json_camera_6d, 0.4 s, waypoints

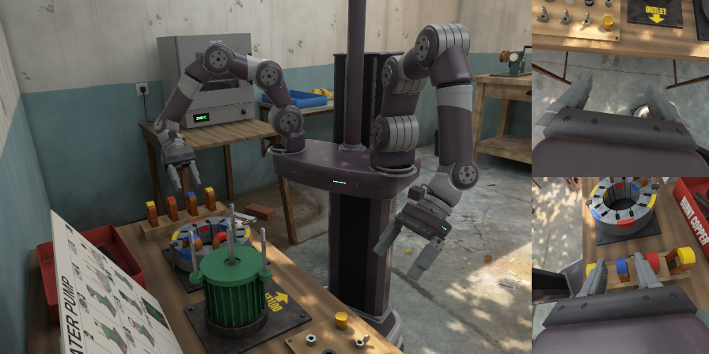R -233 24 1141, 39 83 -39, -87 20 -45, 49. L 276 177 802, -57 82 1, -39 -29 87, 94. Base. Camera 532, -5 -94 -35
{"right": {"position": [-0.233, 0.024, 1.141], "rotation": [0.297, -0.514, -0.805, -0.870, 0.203, -0.450], "gripper": 0.049}, "left": {"position": [0.276, 0.177, 0.802], "rotation": [-0.723, -0.490, -0.486, -0.394, -0.285, 0.874], "gripper": 0.094}, "base": [0.000, 0.000, 0.000]}

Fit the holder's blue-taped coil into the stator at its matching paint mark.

{"right": {"position": [-0.231, 0.056, 1.155], "rotation": [0.304, -0.513, -0.803, -0.866, 0.202, -0.457], "gripper": 0.049}, "left": {"position": [0.275, 0.177, 0.802], "rotation": [-0.723, -0.491, -0.486, -0.394, -0.285, 0.874], "gripper": 0.094}, "base": [0.000, 0.000, 0.000]}
